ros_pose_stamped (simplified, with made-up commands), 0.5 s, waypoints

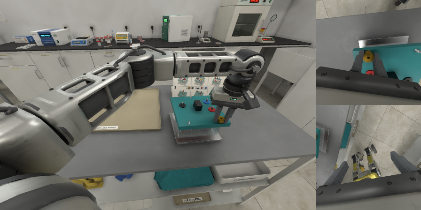R 330 -250 360, 0 0 -100, -29 -96 0, 110. L 510 -1 132, -1 -1 -100, -29 96 0, 24. Base. Camera 115 43 451, 68 39 -62, 50 -86 0
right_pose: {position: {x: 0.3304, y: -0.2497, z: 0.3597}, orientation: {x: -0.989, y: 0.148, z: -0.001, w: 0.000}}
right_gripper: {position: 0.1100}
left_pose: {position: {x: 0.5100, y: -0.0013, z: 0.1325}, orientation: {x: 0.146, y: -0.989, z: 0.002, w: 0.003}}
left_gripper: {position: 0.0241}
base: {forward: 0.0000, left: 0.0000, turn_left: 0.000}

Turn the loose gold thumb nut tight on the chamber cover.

right_pose: {position: {x: 0.3303, y: -0.2494, z: 0.3599}, orientation: {x: -0.989, y: 0.148, z: -0.001, w: 0.000}}
left_pose: {position: {x: 0.5112, y: 0.0005, z: 0.1335}, orientation: {x: 0.139, y: -0.990, z: 0.001, w: 0.001}}
left_gripper: {position: 0.0420}
